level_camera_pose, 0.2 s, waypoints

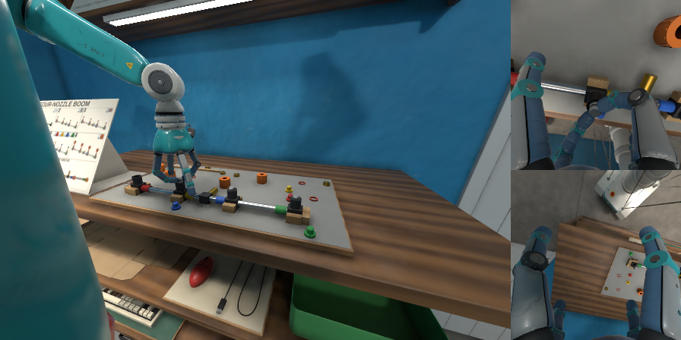R 264 -133 124, 0 100 0, -68 0 73, 126, tips 0 -73 123, 72 0 123, 0 72 123, -72 0 123. L -186 162 387, 0 100 0, 77 0 64, 10, tips 0 12 112, 79 0 120, 0 -12 112, -79 0 120. Base. Head 47 19. Camera 227, 0 33 95, 100 0 0
R566467281500600500432500573126t500500500i500500500m500500500r500500500 L454541347500600500577500564010t500500500i500500500m500500500r500500500 B500500500 E500500

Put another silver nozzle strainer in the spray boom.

L454540347500600500577500564014t500503500i501500500m500497500r499500500
